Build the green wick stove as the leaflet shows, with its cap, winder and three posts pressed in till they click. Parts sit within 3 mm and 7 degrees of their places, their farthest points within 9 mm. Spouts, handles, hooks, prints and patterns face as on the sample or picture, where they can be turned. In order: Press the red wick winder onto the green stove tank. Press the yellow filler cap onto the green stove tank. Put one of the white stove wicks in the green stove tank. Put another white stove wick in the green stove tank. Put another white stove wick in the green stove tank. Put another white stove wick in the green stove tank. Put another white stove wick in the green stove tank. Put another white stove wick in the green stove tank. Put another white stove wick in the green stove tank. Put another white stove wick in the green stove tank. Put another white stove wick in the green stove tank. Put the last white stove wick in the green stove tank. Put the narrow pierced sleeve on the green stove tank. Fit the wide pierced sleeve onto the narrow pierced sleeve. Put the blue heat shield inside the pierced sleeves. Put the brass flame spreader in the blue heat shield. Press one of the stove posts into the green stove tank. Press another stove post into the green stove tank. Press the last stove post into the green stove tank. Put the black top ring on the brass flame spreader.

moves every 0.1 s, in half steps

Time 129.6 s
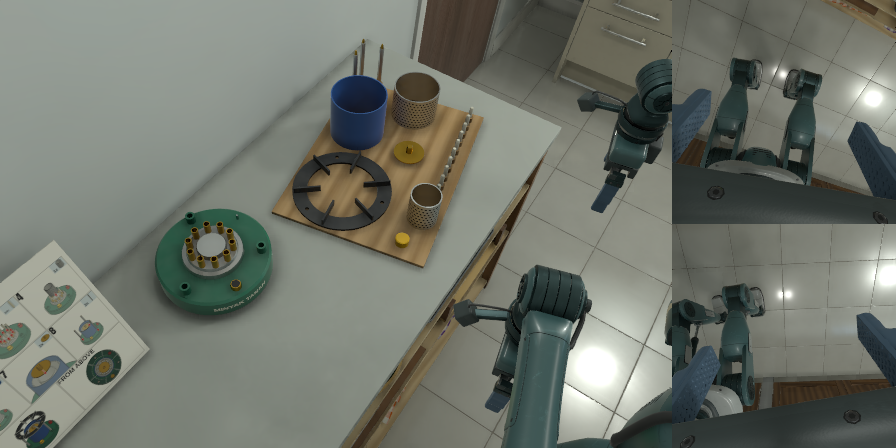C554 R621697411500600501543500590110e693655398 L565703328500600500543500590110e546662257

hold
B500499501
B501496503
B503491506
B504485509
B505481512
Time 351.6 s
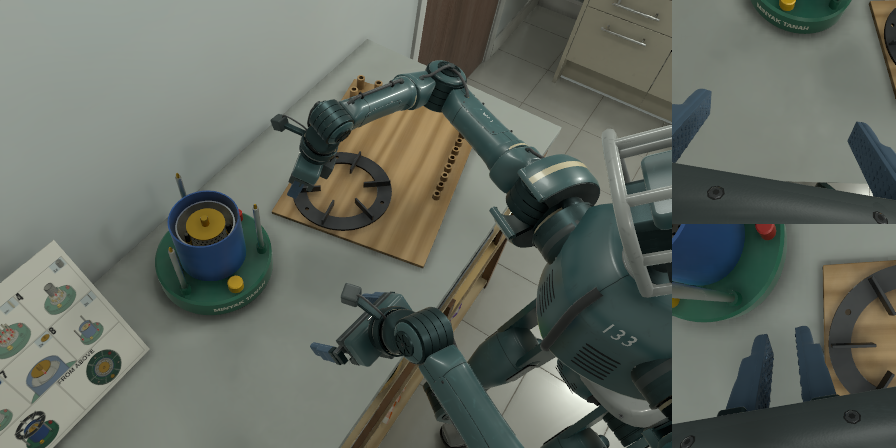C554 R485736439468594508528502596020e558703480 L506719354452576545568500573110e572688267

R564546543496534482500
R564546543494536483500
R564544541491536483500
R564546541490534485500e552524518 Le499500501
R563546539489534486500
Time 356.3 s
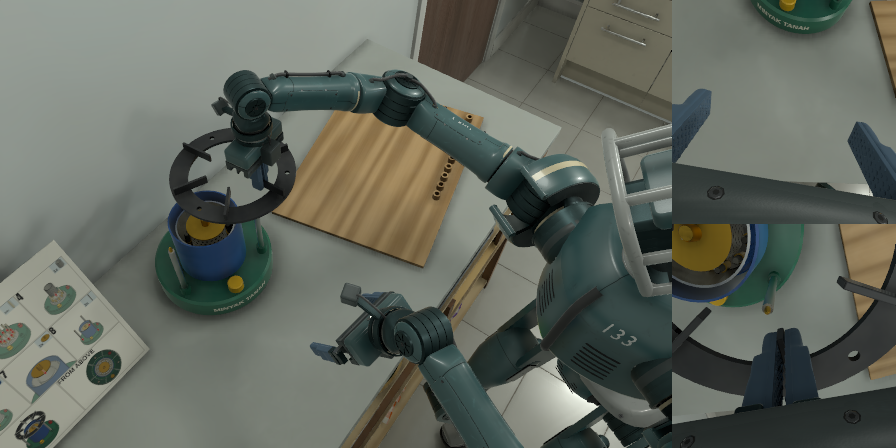C554 R469717425501600499551500586005e533688454 L506719354452576544568500573110e572688267

R416524443501484501500
R426530450500486503500
R449530466501492504500
R472526486
R489514497
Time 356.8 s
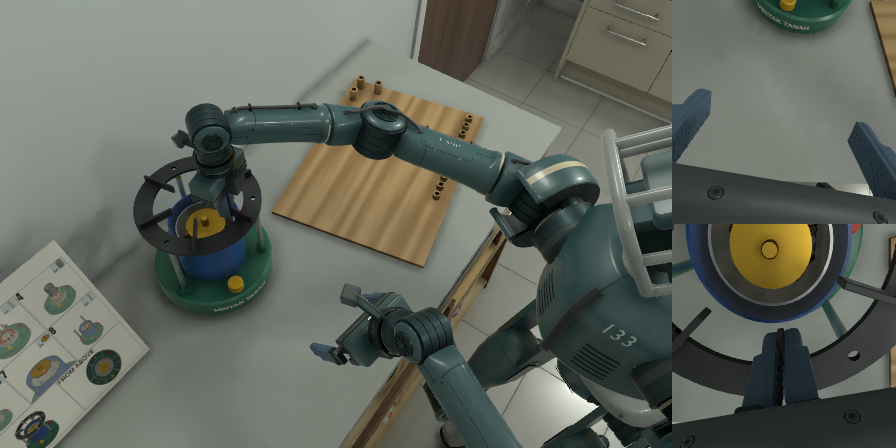C554 R453724414501600500543500590005e523688434 L506719354452576544568500573110e572688267

hold
hold
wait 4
R500496503
hold
hold
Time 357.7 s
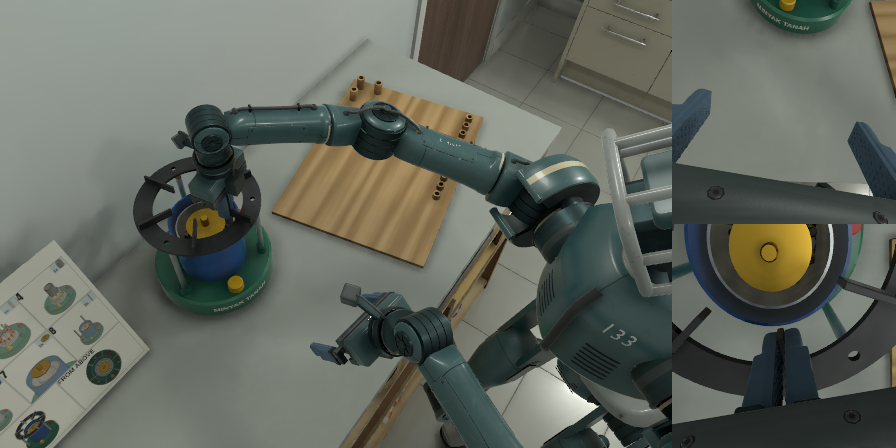C554 R453725414501600500543500590005e523689434 L506719354452576545568500573110e572688267

hold
R503504497503502503500
R506512497
R504516499
R500516500e503502508
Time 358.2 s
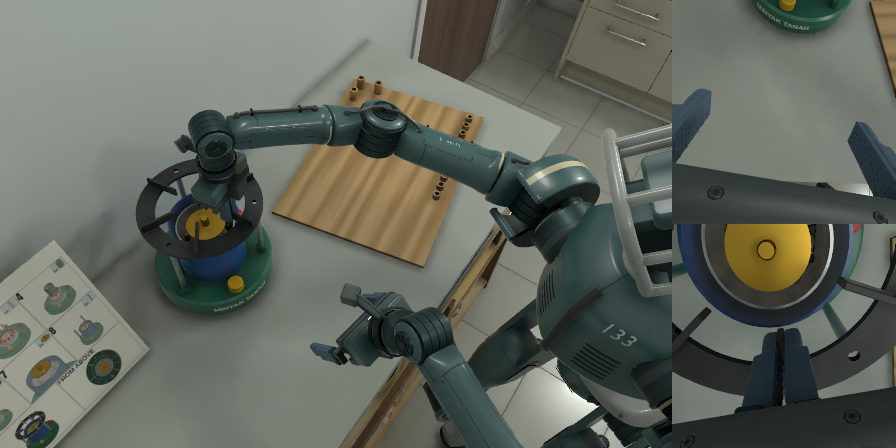C554 R454727414500600501544499590005e523690436 L506719354452576545568500573110e572688267

R500516500e501502507
R500514500e503502508
R500508500
hold
hold
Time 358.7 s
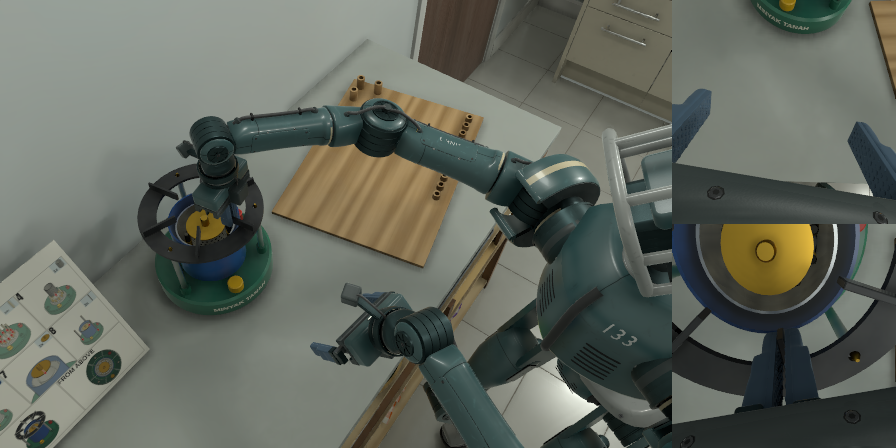C554 R454730414500600501543499590005e523690437 L506719354452576545568500573110e572688267

hold
R500502500500500500512
hold
R500500500
R499494501
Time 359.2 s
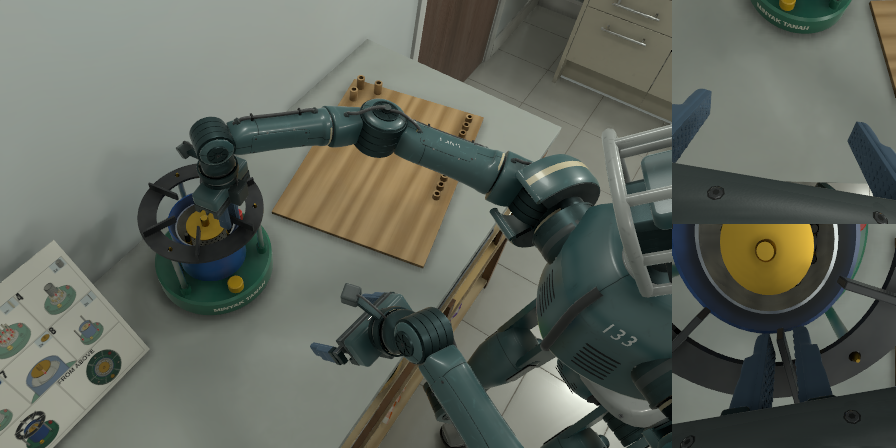C554 R454730414500600501543499590017e523691437 L506719354452576545568500573110e572688267

R499480501
R503464500500500500540
R513446498500500500540
R530434498500500500535
R559434500
